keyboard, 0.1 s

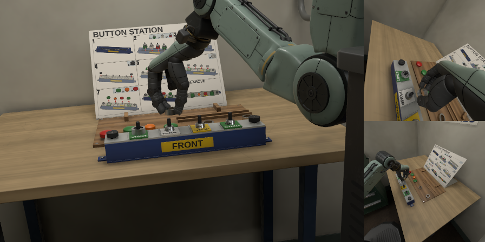R -43 235 895, 0 100 1, -78 -1 62, 23, tips 19 35 148, 31 76 150, 8 79 150, -13 51 68. Base. Camera 331, -2 29 96, 100 7 0

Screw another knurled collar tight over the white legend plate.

> a2 f5 s6 q1 x15
